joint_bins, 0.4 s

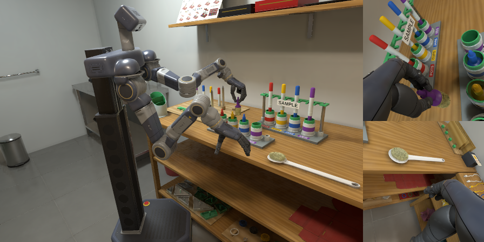R joints 12 26 15 109 10 -100 -22, 482 -321 130, 0 0 -100, 100 0 0, 96, tips 15 -12 123, 21 106 124, 4 106 125, -13 107 122, -28 104 102. L joints -38 79 79 89 -45 -84 -64, 588 203 182, 0 0 -100, -96 28 0, 9, tips 15 -32 124, 24 -55 125, 6 -58 125, -10 -43 56, -22 -41 51. Torso joints 574. Base. Camera 383 -1173 602, -10 93 -36, 99 7 -9

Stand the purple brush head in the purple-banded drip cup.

128 128 128 128 128 129 128 255 128 128 128 128 128 128 128 128 128 128 128 128 128 128 128 117 153 106 111 99 123 160 0 128 128 128 128 128 128 128 128 128 128 128 128 128 128 128 129 128 128 128
